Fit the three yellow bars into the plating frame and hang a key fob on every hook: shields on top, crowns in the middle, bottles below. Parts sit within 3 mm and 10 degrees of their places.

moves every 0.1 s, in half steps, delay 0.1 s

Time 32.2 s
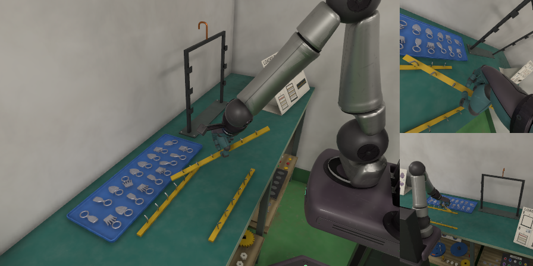C533 R516640441507600499470503595004t518532609i519556605m507545562r490543556l478542551e577517403

R541460607475560526500
R540464612474560528500
R538466621474558528500t501521485i500490497
R536468624474556528500
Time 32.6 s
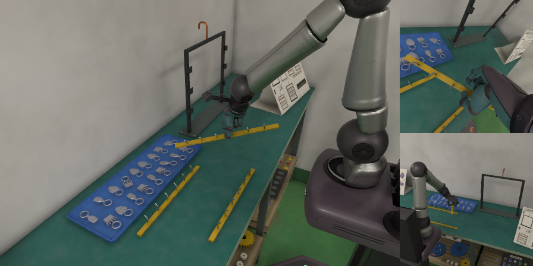C533 R522634458490598485503516599003t519532609i521555604m507545562r490543556l478542551e583516406

R532472629472554529500
R529476629471554531500
R525480631473552532500
R522484631473550532500e501522584
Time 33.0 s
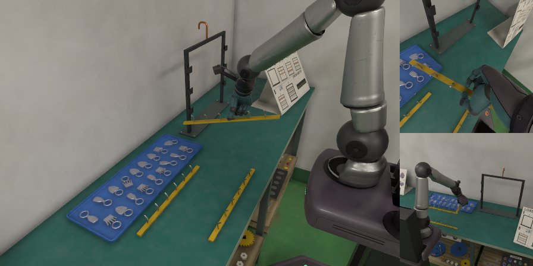C533 R526629478468592476529534590004t518532609i519557607m507545562r490543556l478542551e584517414

R518488630471548534500
R515490631470548535500
R511494630472548536500
R506498629472546536500
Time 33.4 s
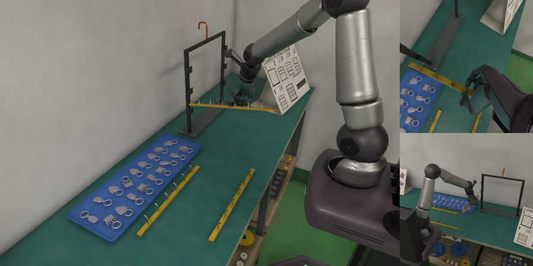C533 R528627499445579474544554572004t518532609i519557607m507545562r490543556l478542551e583521428

R502502628471546538500
R498506627471546541500t502521484
R493510626470546542500
R488512623470546545500
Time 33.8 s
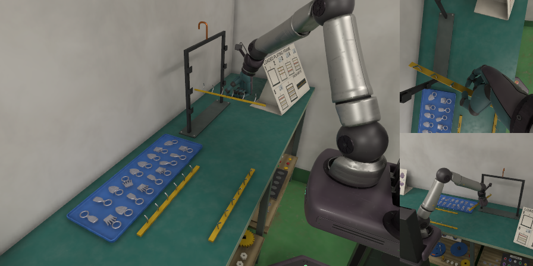C533 R527626521424562479547574549004t518532609i519557607m507545562r490543556l478542551e584529445

R484516619470544545500
R482518615470544545500
R478522610470544545500
R474524602470542545500
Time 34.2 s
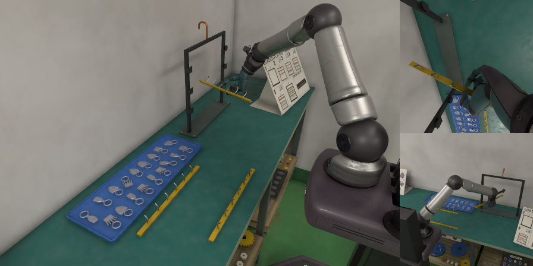C533 R524628542408538492535591524004t518532609i519557607m507545562r490543556l478542551e587543461

R473526588474538543500
R472526572479532537500
R475524552486522525500
R477520533492512514500
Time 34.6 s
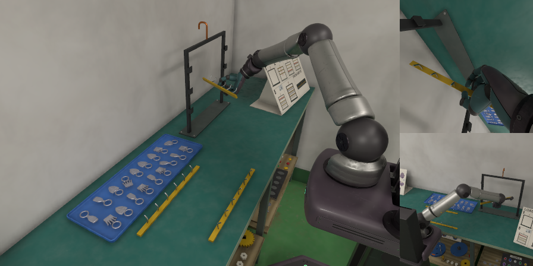C533 R519632558402515509515599503004t518532609i519558607m507545562r490543556l478542551e590558473

R485512516t502521483i502488495
R491504505
hold
Rt501513493i498488492
